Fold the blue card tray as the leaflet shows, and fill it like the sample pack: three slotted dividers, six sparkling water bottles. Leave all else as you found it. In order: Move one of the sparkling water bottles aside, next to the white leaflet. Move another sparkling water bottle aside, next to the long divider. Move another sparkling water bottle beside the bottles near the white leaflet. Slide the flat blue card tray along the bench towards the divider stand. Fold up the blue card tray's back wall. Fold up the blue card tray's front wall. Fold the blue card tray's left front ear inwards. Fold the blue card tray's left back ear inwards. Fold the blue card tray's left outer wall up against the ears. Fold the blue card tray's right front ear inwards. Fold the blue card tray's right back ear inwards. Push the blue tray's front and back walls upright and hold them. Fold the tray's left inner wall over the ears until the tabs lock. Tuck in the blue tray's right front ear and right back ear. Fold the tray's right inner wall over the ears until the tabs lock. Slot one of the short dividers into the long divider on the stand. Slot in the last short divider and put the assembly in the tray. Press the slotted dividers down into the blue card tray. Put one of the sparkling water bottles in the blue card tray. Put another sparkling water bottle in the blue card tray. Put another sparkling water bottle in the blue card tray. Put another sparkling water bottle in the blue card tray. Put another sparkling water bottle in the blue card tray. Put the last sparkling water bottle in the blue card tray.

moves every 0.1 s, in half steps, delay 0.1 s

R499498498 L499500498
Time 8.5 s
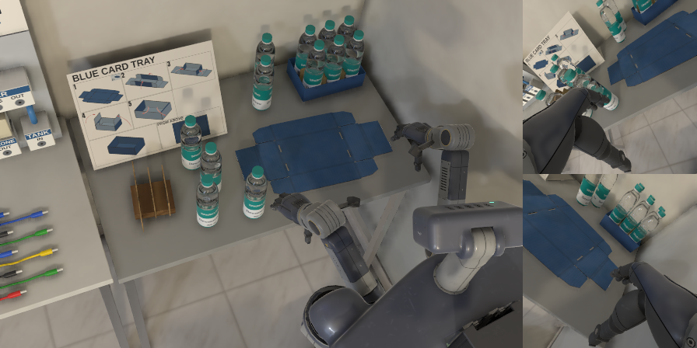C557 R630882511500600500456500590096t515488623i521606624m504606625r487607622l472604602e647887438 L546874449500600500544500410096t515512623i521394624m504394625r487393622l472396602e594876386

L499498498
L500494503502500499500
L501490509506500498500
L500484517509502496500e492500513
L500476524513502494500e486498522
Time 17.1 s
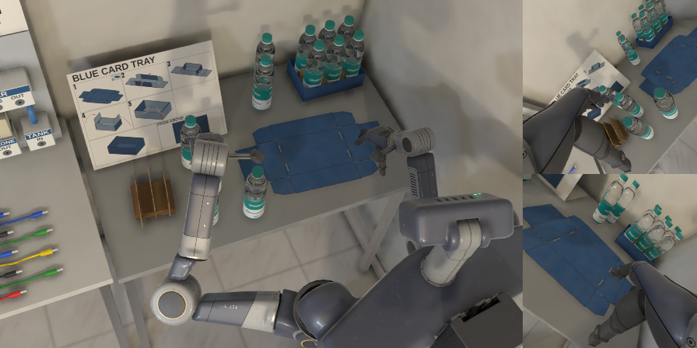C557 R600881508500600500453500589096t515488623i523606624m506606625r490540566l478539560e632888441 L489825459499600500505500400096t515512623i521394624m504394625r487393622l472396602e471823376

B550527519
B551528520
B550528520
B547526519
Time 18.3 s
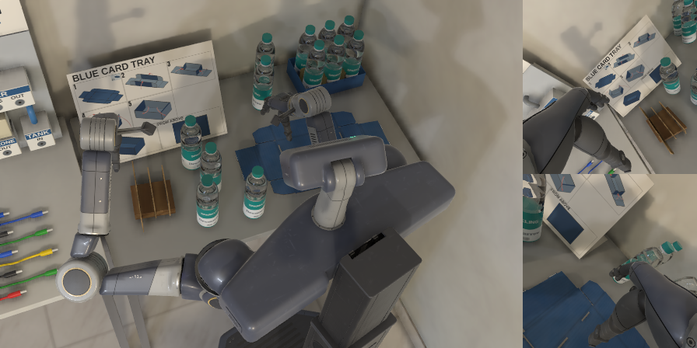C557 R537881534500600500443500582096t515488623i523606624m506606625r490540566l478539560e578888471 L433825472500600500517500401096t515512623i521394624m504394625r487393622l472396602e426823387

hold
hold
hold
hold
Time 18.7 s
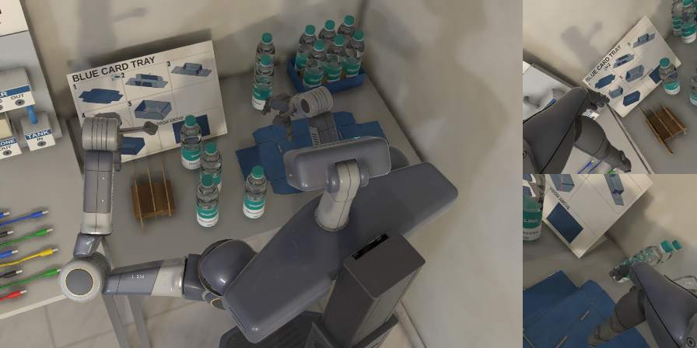C557 R537881535500600500443500582096t515488623i523606624m506606625r490540566l478539560e578888471 L433825472500600500517500401096t515512623i521394624m504394625r487393622l472396602e426823387

hold
hold
hold
R497496500
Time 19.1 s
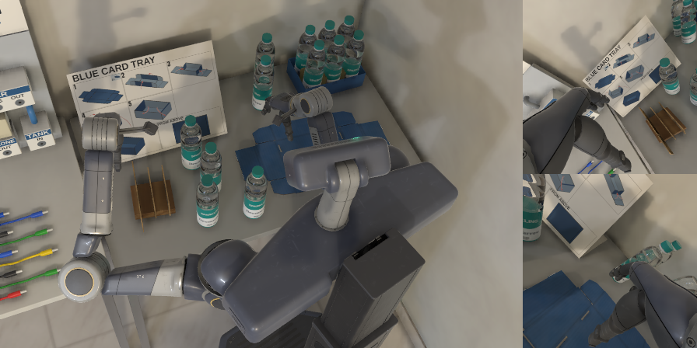C557 R537881534500600500443500582096t515488623i523606624m506606625r490540566l478539560e578888471 L433825472500600500517500401096t515512623i521394624m504394625r487393622l472396602e426823387

R488488501502498503500
R476476500505496507500
R460462499505494511500e497488527
R446450496506492513500e498482538
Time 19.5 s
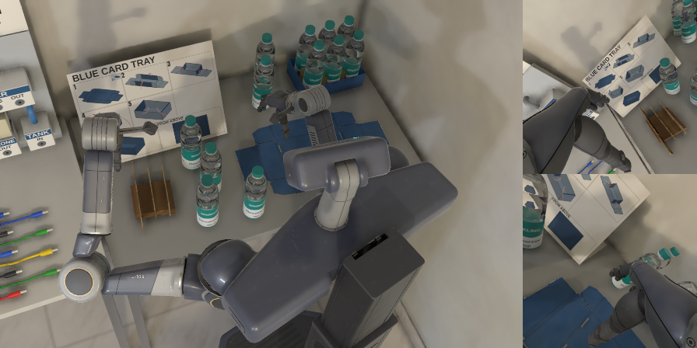C557 R533878535496600502441497581096t515488623i523606624m506606625r490540566l478539560e577887473 L433825472500600500517500401096t515512623i521394624m504394625r487393622l472396602e426823387

R434438493506490515500e492476545
R424428485507488517500e490468551
R419422476507486517500e490462556
R416420464507484517500e490456559
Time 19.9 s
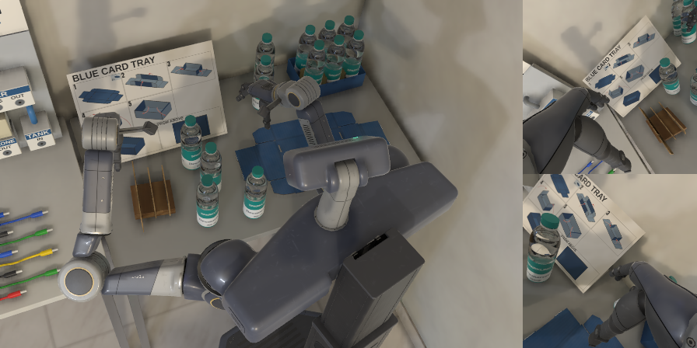C557 R517863532485599506436486575096t515488623i523606624m506606625r490540566l478539560e575882483 L433825472500600500517500401096t515512623i521394624m504394625r487393622l472396602e426823387

R414420455504482517500e489448561
R419424444502482513500e491438563
R425432435502482510500e492430562
R433442430500484507500e494424561
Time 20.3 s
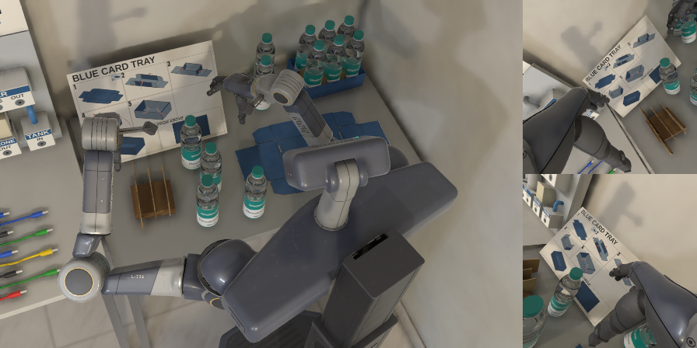C557 R497846521474596506428476565096t515488623i523606624m506606625r490540566l478539560e573870496 L433825472500600500517500401096t515512623i521394624m504394625r487393622l472396602e426823387

R444456427498486501500e496416557
R454470427497490495500e497410551
R465484434494494492500e498408543
R477498443493498490500e503406535
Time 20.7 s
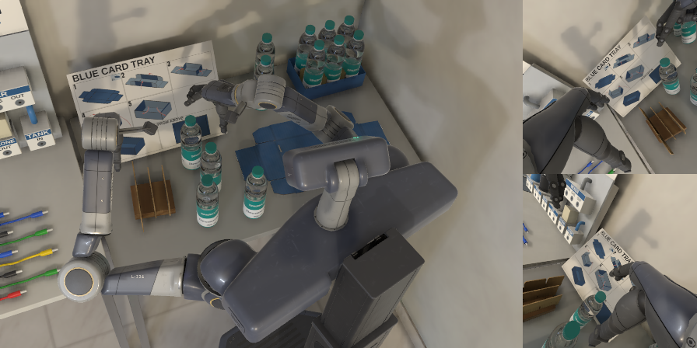C557 R485838505475597503422478559096t515488623i523606624m506606625r490540566l478539560e571851509 L433825472500600500517500401096t515512623i521394624m504394625r487393622l472396602e426823387

R488508455494504487500e505406528
R497514465495510486500e505406521
R505518477497514485500e505410514
R512520489497516485500e509416509
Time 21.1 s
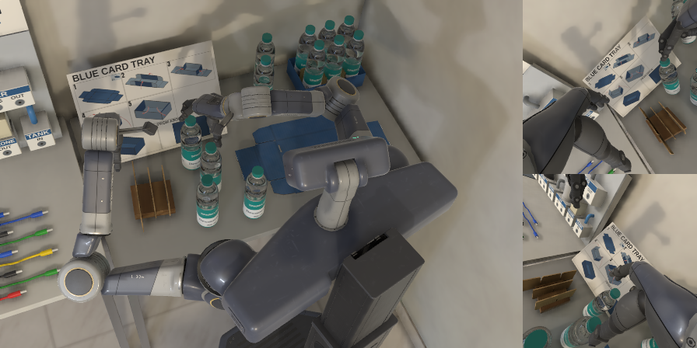C557 R483840496486599500424489563096t515488623i523606624m506606625r490540566l478539560e571829516 L433825472500600500517500401096t515512623i521394624m504394625r487393622l472396602e426823387

R515518497496518488500e508422501
R517516503498520490500e505430497
R519514509498520490500e503440493
R518510512499518491500e504446492
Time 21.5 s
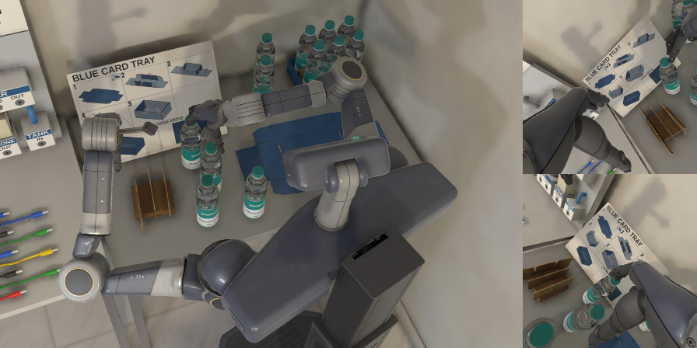C557 R486845496495600500433497574096t515488623i523606624m506606625r490540566l478539560e573812516 L433825472500600500517500401096t515512623i521394624m504394625r487393622l472396602e426823387

R517508510501514494500e505460494
R515506507500512497500e504474495
R511502505500508497500e502482496
Re499494498
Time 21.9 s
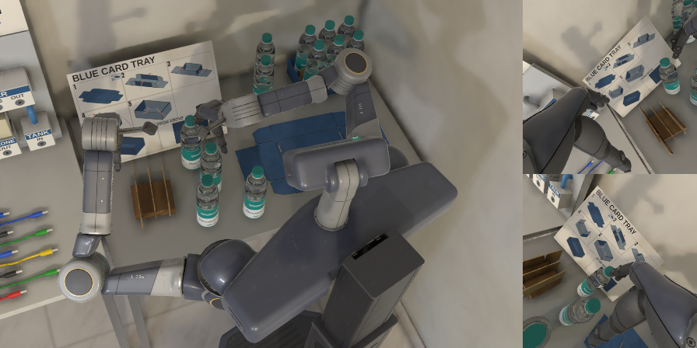C557 R489847498500600500442500581096t515488623i523606624m506606625r490540566l478539560e574802515 L433825472500600500517500401096t515512623i521394624m504394625r487393622l472396602e426823387

hold
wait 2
Rt500508501i500489501m500492500
R502500499t500512501i500485501m500488500
Rt500512501i501487500m500488500
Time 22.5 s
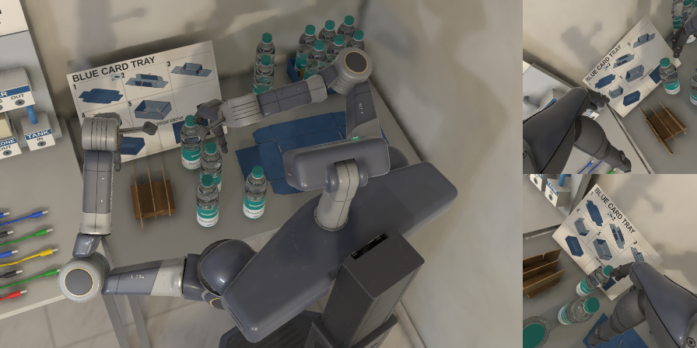C557 R490847498500600500442500581096t515490624i523602625m506604625r490540566l478539560e574801515 L433825472500600500517500401096t515512623i521394624m504394625r487393622l472396602e426823387

Rt500512500i501489500m500488500
Rt500513500i500488500m500488500
Rt500512500i500488500m500488500
Rt500512500i500495500m500488500
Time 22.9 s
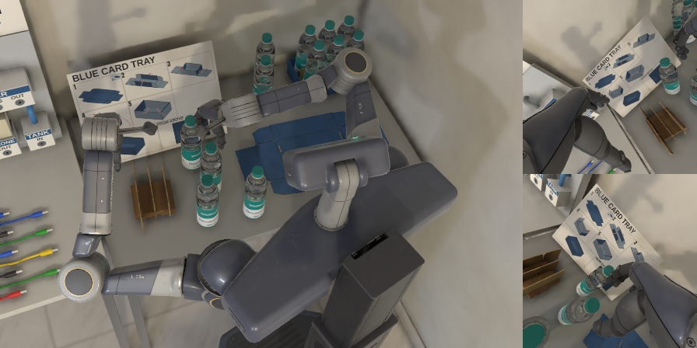C557 R489847498500600500442500581064t515506624i524584625m506588625r490540566l478539560e574801515 L433825472500600500517500401096t515512623i521394624m504394625r487393622l472396602e426823387

Rt500504500i500495500m500495500
Rt500503500m500495500
Rt500498500i500499500m500499500
Rt500509499i500496500m500494499r500500499l501500499
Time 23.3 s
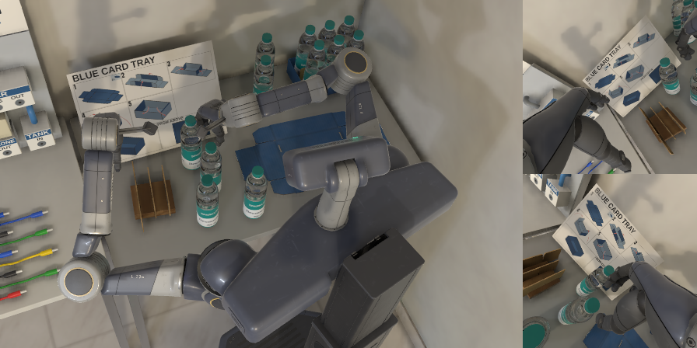C557 R489847498500600500442500581046t515516624i524576625m506578625r490540566l478539560e574801515 L433825472500600500517500401096t515512623i521394624m504394625r487393622l472396602e426823387

Rt500503500i500499500m500499500r500501500l501500500
Rt500509499i500495499m500495499r500500499l500500499
Rt500498500i500501500m500501500r500500501l500500501
Ri500502500r499500500
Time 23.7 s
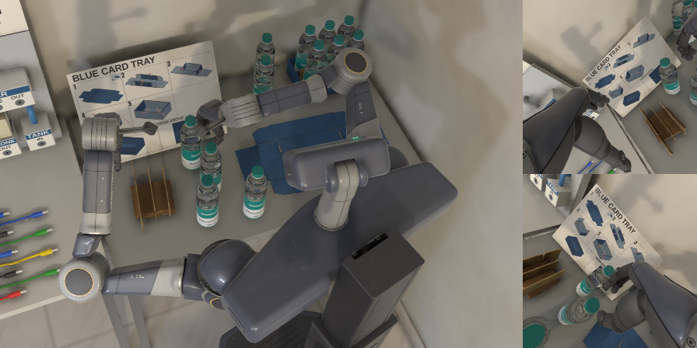C557 R489847498500600500442500581035t515522624i524572625m506573625r490540566l479539559e574801515 L433825472500600500517500401096t515512623i521394624m504394625r487393622l472396602e426823387

Rr499500500
Rr500500499
Rr501500500
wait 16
R500516497
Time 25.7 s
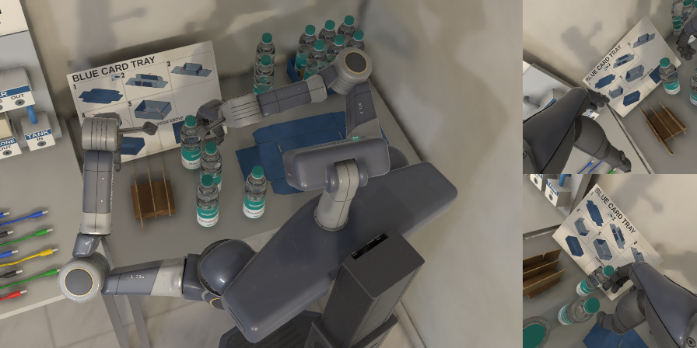C557 R489847498500600500442500581041t515519624i524575625m506575625r491540566l479539560e574801515 L433825472500600500517500401096t515512623i521394624m504394625r487393622l472396602e426823387

R499534496
R499548496e495520503
R499554496e495522503
R500548497e495522503
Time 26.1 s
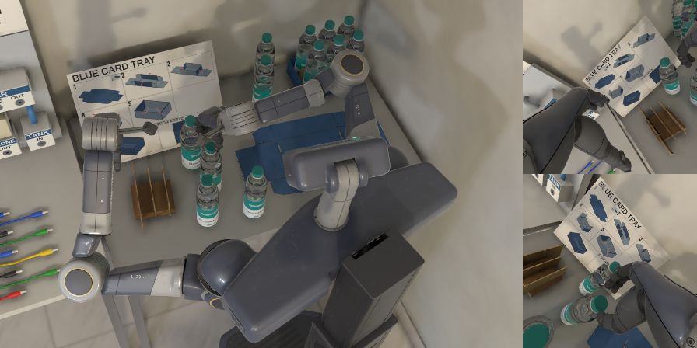C557 R489855498500600500442500581041t515519624i524575625m506575625r491540566l479539560e573804515 L433825472500600500517500401096t515512623i521394624m504394625r487393622l472396602e426823387

R500534497
R503518498
hold
hold
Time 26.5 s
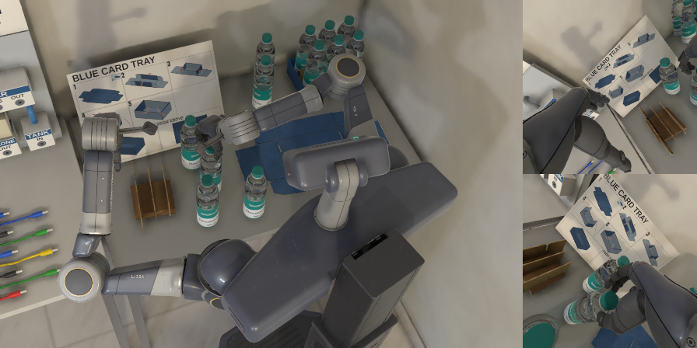C557 R489862498500600500442500581041t515519624i524575625m506575625r491540566l479539560e573808516 L433825472500600500517500401096t515512623i521394624m504394625r487393622l472396602e426823387

Rt500504500i500496500m500497500
Rt500505500i500495500m500496500
Rm500496500
Rt500504500i500495500m500496500
Rt500499500i500496500m500496500
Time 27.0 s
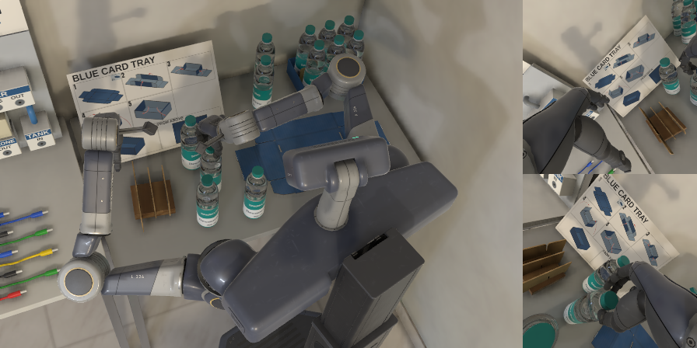C557 R489862498500600500442500581033t515522624i524571625m506571625r491540566l479539560e573808516 L433825472500600500517500401096t515512623i521394624m504394625r487393622l472396602e426823387

Ri500495500m500496500
Rt500498500i500495500m500496500
Ri500495500m500496500
Ri500495500m500496500
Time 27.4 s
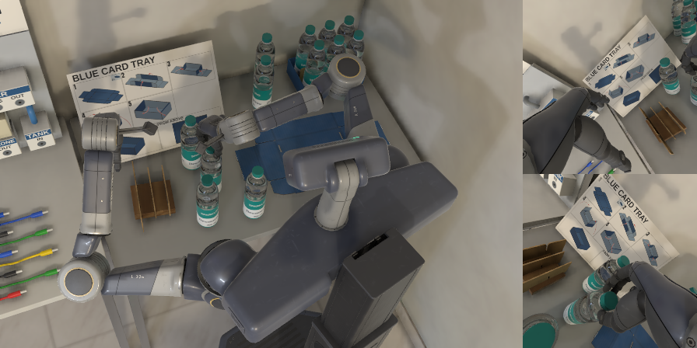C557 R489862498500600500442500581030t515521624i524566625m506567625r491540566l479539560e573808516 L433825472500600500517500401096t515512623i521394624m504394625r487393622l472396602e426823387

Ri500495500m500496500
Ri499500500m500496500
Ri500501500m500495500
R502500499t500506499i499496499m500499499l500500499
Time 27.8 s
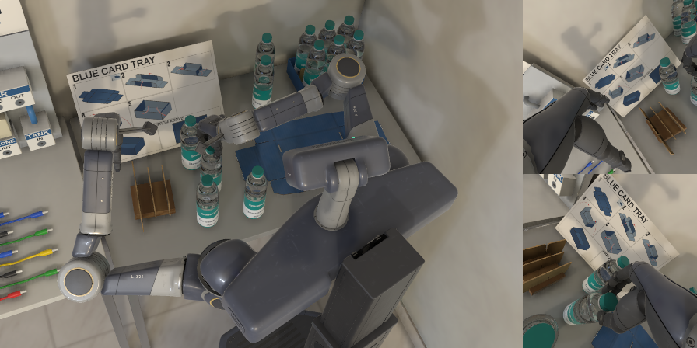C557 R489862498500600500442500581026t515520624i524561626m506562625r491540566l479539560e573808516 L433825472500600500517500401096t515512623i521394624m504394625r487393622l472396602e426823387

Rt501514498i499492498m500496498r499500497l500500497
Rl501500497
Rt501514498i499493498m500495498r500500497
Rt501514497i499492497m500494497r500500497l501501497
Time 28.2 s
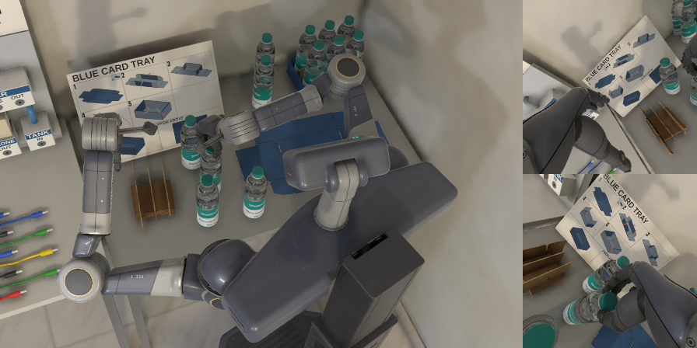C557 R489862498500600500442500581024t515522624i524561626m506561625r490540564l479539558e572808516 L433825472500600500517500401096t515512623i521394624m504394625r487393622l472396602e426823387

hold
Rr500500497l500500498
Rr500500497l500500498
R503496498
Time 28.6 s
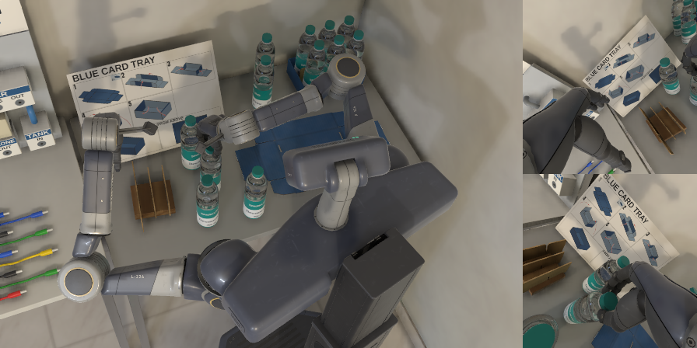C557 R489862498500600500442500581023t515522624i524561625m506561625r490540560l479540555e573808516 L433825472500600500517500401096t515512623i521394624m504394625r487393622l472396602e426823387

R503482498r500501497l500501498
R505466504
R521460527501498502500t501516496i498491497m500493497l500501498
R542464549500496500500t501518496i498490497r500501499e569492508
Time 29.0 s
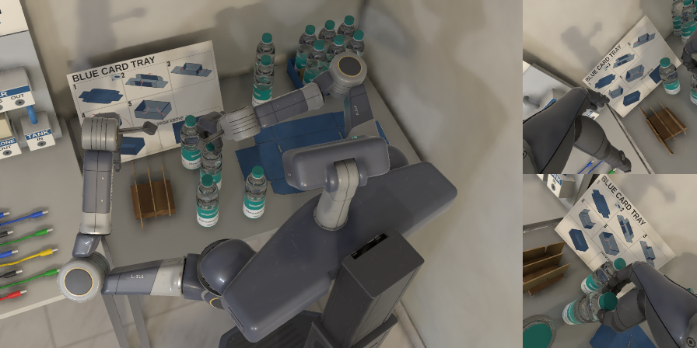C557 R489858499500600500441500581023t515522624i524561625m506561625r490541557l479541552e573807516 L433825472500600500517500401096t515512623i521394624m504394625r487393622l472396602e426823387

R557476570500494500500t501520495i498489497m499491497l500501499e589498505
R562490584500492500500r499502499e597512502
R556498590500490500500i498489496m499491496e591518497
R550500592500490500500t502520495e576522493
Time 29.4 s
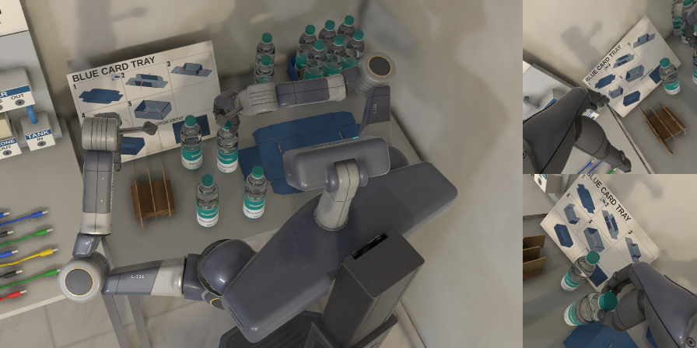C557 R501854516500600500437500578023t515523624i524561626m506561625r490542556l478542551e591807517 L433825472500600500517500401096t515512623i521394624m504394625r487393622l472396602e426823387

R546500593500492500500e565522491
R542500595501492502500e552522490
R536500597501492502500e534522493
R526498599500492500500e513520498
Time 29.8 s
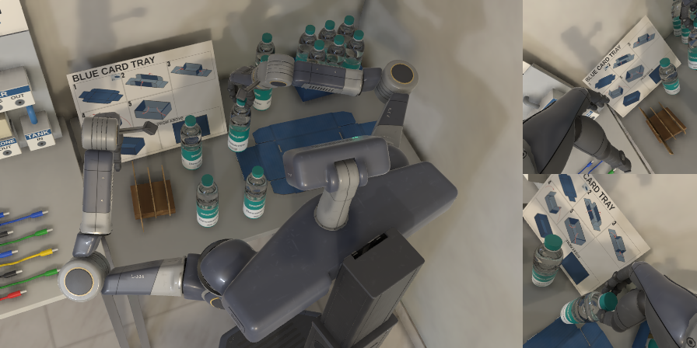C557 R510855537500600500432500573023t515523624i524560626m506561625r490543556l478542551e606812515 L433825472500600500517500401096t515512623i521394624m504394625r487393622l472396602e426823387

R511498602500490500500e491520504
R498498602502490499500e470518509
R484496599503492500500e450510513
R475494596501492502500e432506514 Le500496500
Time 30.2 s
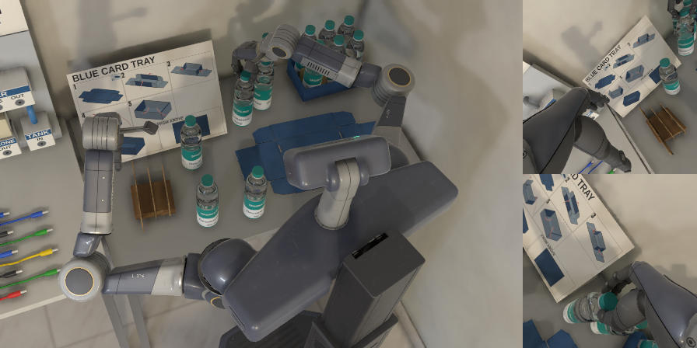C557 R512856558500600499428501569023t515523624i524560625m506561625r490543556l478542551e605816516 L433825472500600500517500401096t515512623i521394624m504394625r487393622l472396602e426823387

R473494590503492500500e425506511
R477496578503492500500e417506507 Le501506504
R484506550e443504503
R491518521
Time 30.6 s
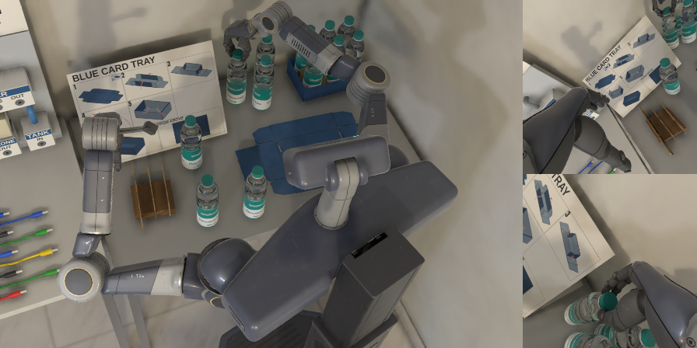C557 R506857580500600499423500564023t515523624i524560625m506561625r490543556l478542551e590818518 L433826472500600500517500401096t515512623i521394624m504394625r487393622l472396602e426823386

R496520505502498499500
R500518497
hold
R500498497
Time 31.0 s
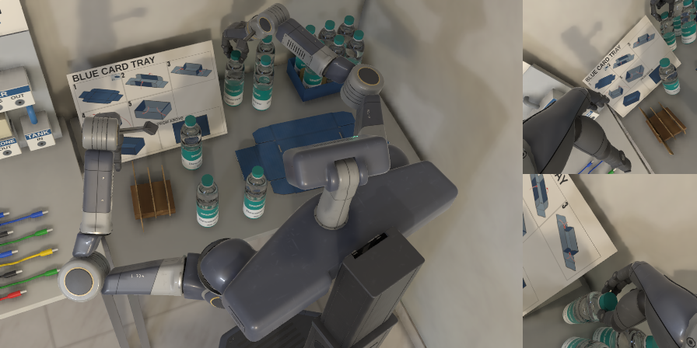C557 R505862582500600500423500564023t515523624i524560625m506561625r490543556l478542551e587820518 L433825472500600500517500401096t515512623i521394624m504394625r487393622l472396602e426823387

R500496497
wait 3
R502496496
hold
R502496496
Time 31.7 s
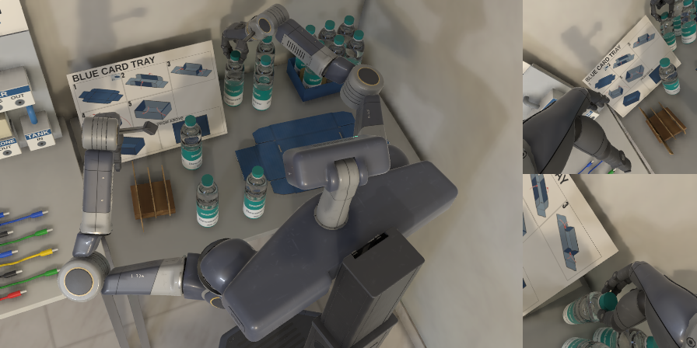C557 R505862582500600500423500564023t515523624i524560625m506561625r490543556l478542551e587820518 L433825472500600500517500401096t515512623i521394624m504394625r487393622l472396602e426823387

hold
hold
R502498496t501516496i498492497m500494497 L491498491
Rt500505499i499497499m500498499 L480498482
Rt500499500i500501500m500501500 L466500473
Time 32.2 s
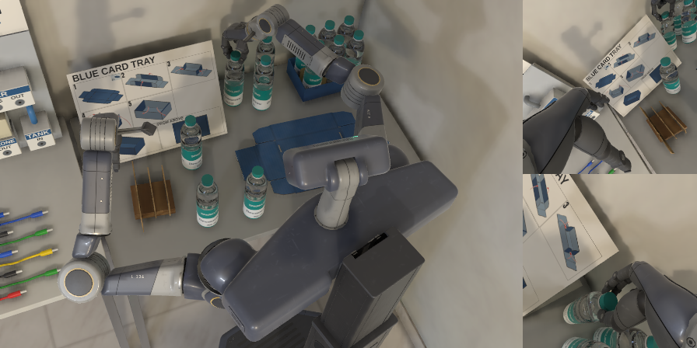C557 R505862582500600500423500564023t515522624i524560625m506561625r490543556l478542551e587820518 L432825472500600500517500401096t515512623i521394624m504394625r487393622l472396602e426823386

R500496497t500498500i500502500m500502500 L454500466
R500482497t500497500i500503500m500503500 L450498464
R501464494t500496500i500504500m500504500 L453498465
R500446483500498500500t500494500i500514499m500511500r500500503l501498502 L462498470
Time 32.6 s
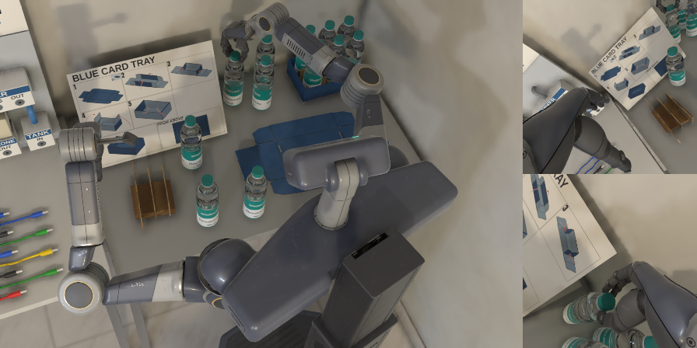C557 R505859582500600500423500564030t515520624i524564626m506564625r490543556l478542551e586820518 L421825464500600500517500401096t515512623i521394624m504394625r487393622l472396602e426825381

R496436463500496500500t500498500i500511500m500510500r500499504l501497503 L476498480
R490456434500492500500t500501500i500507500r500498507l501498506e525476497 L490498490
R486482407500488500500r500499504
R485496396498486501500t500502500r500501503l500500503
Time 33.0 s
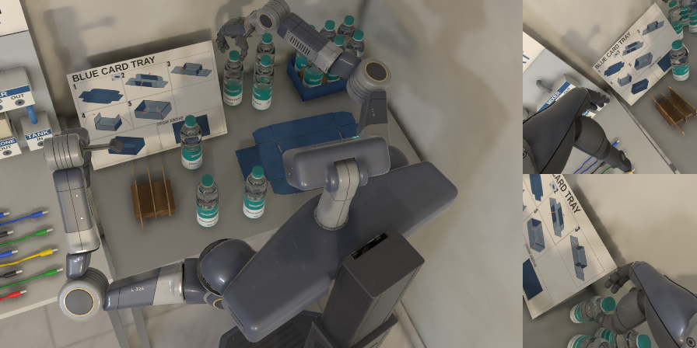C557 R503849571500600501420500560043t515517624i524575626m506575625r490541562l479539556e590814518 L416825460500600500517500401096t515512623i521394624m504394625r487393622l472396602e426826378

R483498397498486501500r500500502l500500502
R483498397500486500500r500500502l500500502e518494497 L502500499
R482496395500488500500e510488498
R482496395497488500500r500499501e503492498 Le500494497
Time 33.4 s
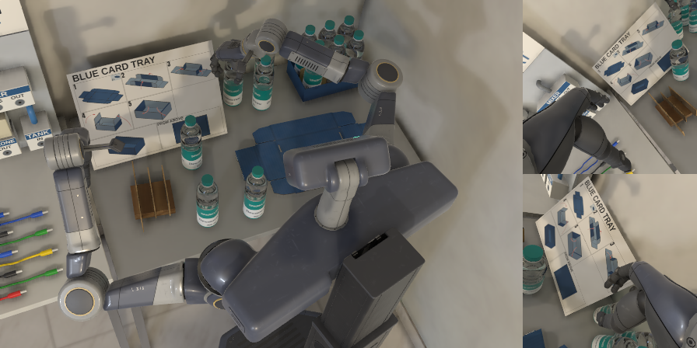C557 R499848548500600501414499551042t515518624i524575626m506575625r490541565l478539559e597814517 L417826461500600500517500401096t515512623i521394624m504394625r487393622l472396602e426826378

R483496397497486500500r500499501e497492500
R483496397498486501500
R483498397500486500500
R483496397500486500500
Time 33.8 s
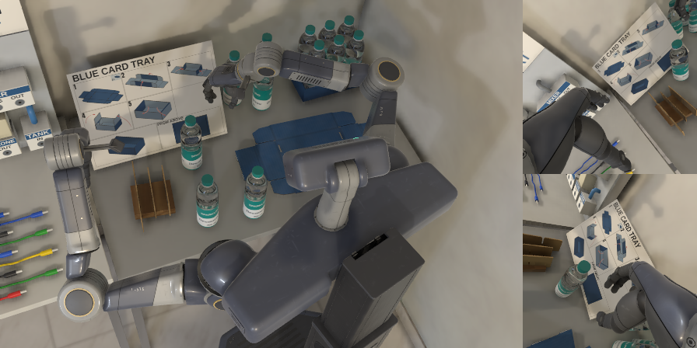C557 R496848527500600500410500543042t515518624i524575626m506575625r490540566l478539559e597812517 L417825460500600500517500401096t515512623i521394624m504394625r487393622l472396602e426826377

R483496397500486500500e474486501
R483496397497486500500e467486501
R483496397497486500500e461484500
R483498397500486500500
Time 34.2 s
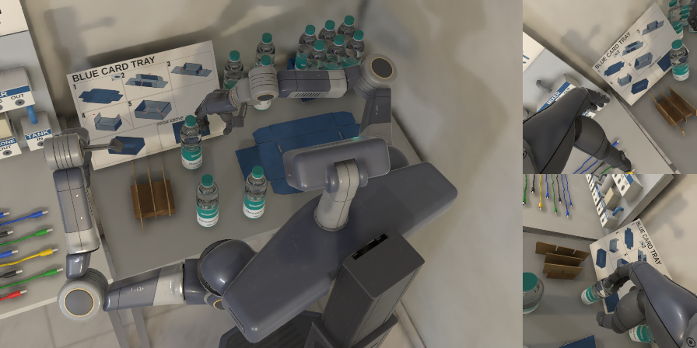C557 R492847504500600500406500534042t515518624i524575626m506575625r490540566l478539559e592809517 L417825461500600500517500401096t515512623i521394624m504394625r487393622l472396602e426825377

R485498398500488500500
R485496403498488501500
R487496412498488501500
R490498434500490500500e458486493
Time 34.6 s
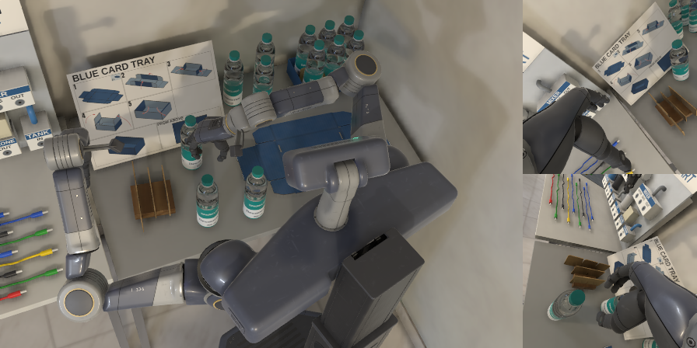C557 R488847479500600500403500523042t515518624i524575626m506575625r490540566l478539559e581806517 L416825460500600500517500401096t515512623i521394624m504394625r487393622l472396602e426826377

R494498457500494500500
R499498478
hold
hold
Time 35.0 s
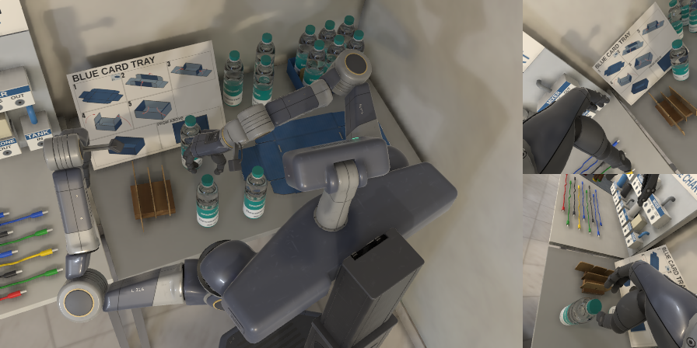C557 R486847471500600500402500519042t515518624i524575626m506575625r490540566l478539559e574803515 L416825460500600500517500401096t515512623i521394624m504394625r487393622l472396602e426826377

hold
hold
L503498498
R504500502
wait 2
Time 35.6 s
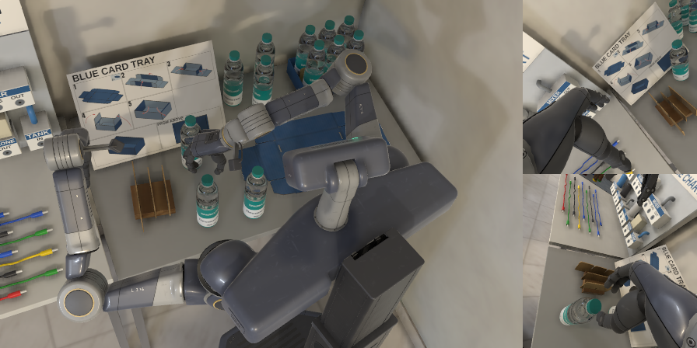C557 R487847471500600500402500519042t515518624i524575626m506575625r490540566l478539559e575803515 L416825460500600500517500401096t515512623i521394624m504394625r487393622l472396602e426826377

hold
R503514498
R502534499
R503548500
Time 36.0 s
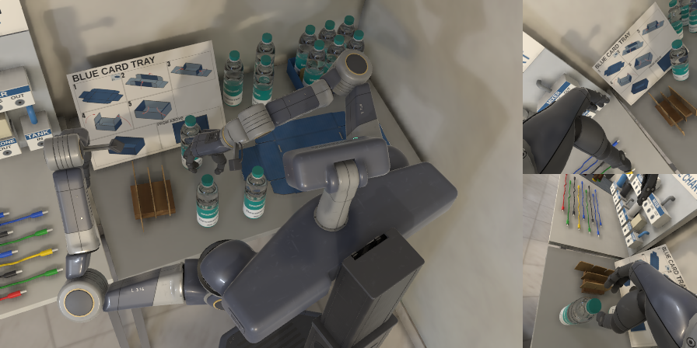C557 R487848471500600500402500519042t515518624i524575626m506575625r490540566l478539559e575804516 L416825460500600500517500401096t515512623i521394624m504394625r487393622l472396602e426826377

R503554500e501524504
R503548500
R503536498
R503518498
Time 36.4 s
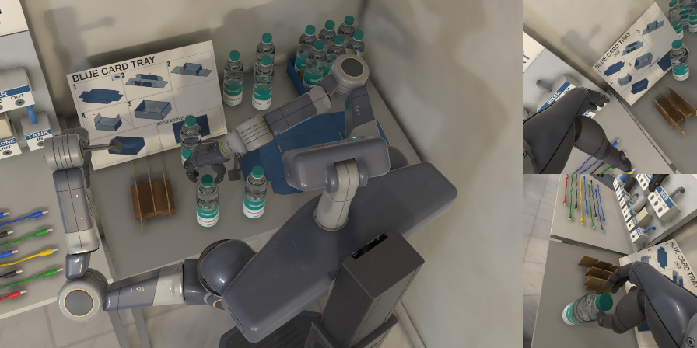C557 R487859472500600500402500519042t515518624i524575626m506575625r490540566l478539559e574809516 L416825460500600500517500401096t515512623i521394624m504394625r487393622l472396602e426825377

hold
hold
Rt500504500i500495500m500496500
Rt500505500m500495500
Rt500505500i500494500m500495500
